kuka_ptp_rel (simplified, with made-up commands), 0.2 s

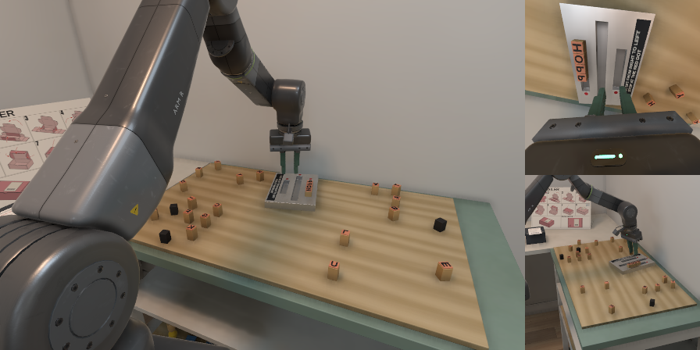R joints 7 57 60 4 52 162, 718 -136 81, 18 3 -98, -16 99 0, 25. Torso joints 497. Camera -87 -232 423, 89 20 -41, 20 -98 -4

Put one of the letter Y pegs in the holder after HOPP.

PTP_REL {A1 -4.22, A2 -0.15, A3 -0.05, A4 1.64, A5 0.15, A6 -5.99}
